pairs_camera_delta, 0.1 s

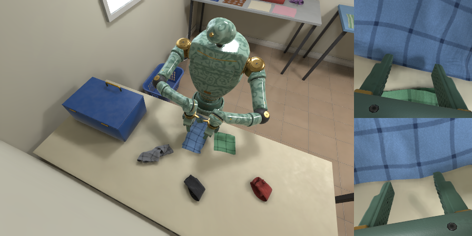R 87 54 1070, 7 59 80, -40 76 -52, 56. L 190 100 1041, -12 50 85, 43 -75 50, 56. Base. Camera 960, 1 -56 -83

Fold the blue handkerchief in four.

R: position x=+4 y=+3 z=+0 rotation rx=-0.3 ry=+1.4 rz=+1.8 | L: position x=-3 y=+0 z=+2 rotation rx=+0.0 ry=-0.1 rz=+0.0 | base forward=+0 left=+0 turn_left=+0.0
